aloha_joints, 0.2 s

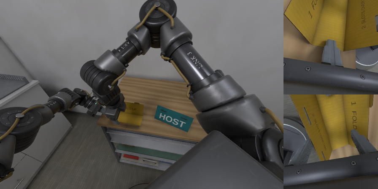R joints 118 7 -117 119 -71 7 150, 467 -128 101, 20 -19 -96, 69 -67 27, 88. L joints 86 -9 -132 35 -12 78 53, 564 -88 16, -54 -59 -60, -73 68 -1, 0. Torso joints 636. Base. Head -32 42. Camera 118 -44 539, 64 -39 -66, -53 -85 0
[1.492, -0.158, -2.296, 0.611, -0.210, 1.360, 0.930, 0.00, 2.063, 0.129, -2.040, 2.073, -1.241, 0.118, 2.626, 0.80, 0.636, 0.000, 0.000, 0.000, -0.557, 0.728]

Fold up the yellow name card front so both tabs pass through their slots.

[1.473, -0.175, -2.319, 0.582, -0.210, 1.361, 0.931, 0.00, 2.060, 0.235, -2.084, 1.993, -1.197, 0.160, 2.455, 1.00, 0.635, 0.000, 0.000, 0.000, -0.555, 0.729]
